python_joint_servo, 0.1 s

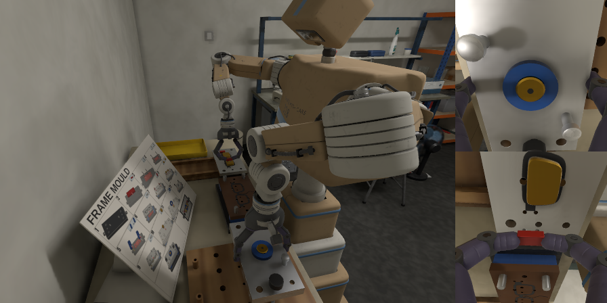R joints 98 47 -116 135 -57 -9 -8, 267 -216 74, 0 24 -97, -100 0 0, 20, tips 0 -19 129, 0 18 130. L joints 111 41 -125 130 -64 -2 -7, 296 281 94, 0 0 -100, 100 0 0, 113, tips 0 64 147, 0 -65 147. Torso joints 511. Base. Camera 469 675 605, -19 -86 -47, -98 21 0
right.servo_j([1.715, 0.827, -2.030, 2.348, -0.996, -0.165, -0.141])
right.gripper.move(0.020)
right.move_thumb(0.000, -0.019, 0.129)
right.move_index(0.000, 0.018, 0.130)
left.servo_j([1.937, 0.722, -2.181, 2.268, -1.120, -0.032, -0.115])
left.gripper.move(0.113)
left.move_thumb(0.000, 0.064, 0.147)
left.move_index(0.000, -0.065, 0.147)
torso.move(0.511)
base.move(0.000, 0.000, 0.000)

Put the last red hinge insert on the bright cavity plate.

right.servo_j([1.650, 0.828, -2.048, 2.307, -0.968, -0.217, -0.199])
right.gripper.move(0.005)
right.move_thumb(0.000, -0.003, 0.120)
right.move_index(0.000, -0.007, 0.113)
left.servo_j([1.947, 0.722, -2.177, 2.273, -1.125, -0.023, -0.110])
left.gripper.move(0.098)
left.move_thumb(0.000, 0.013, 0.143)
left.move_index(0.000, 0.010, 0.131)
base.move(0.000, 0.000, -0.001)
